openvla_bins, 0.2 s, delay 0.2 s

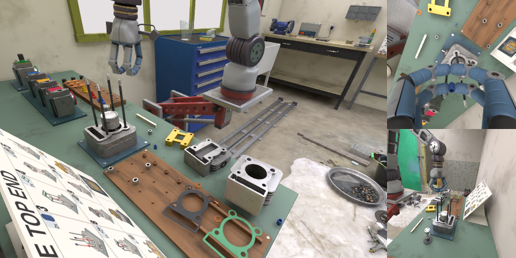R -199 -166 599, -15 83 54, -12 53 -84, 0, tips 18 -8 130, 18 5 130, -18 12 131, -18 -11 131. Camera 445, 7 -85 -53

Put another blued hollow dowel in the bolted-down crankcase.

128 128 127 128 129 129 0 128 128 128 128 128 128 128 128 128 128 128 128
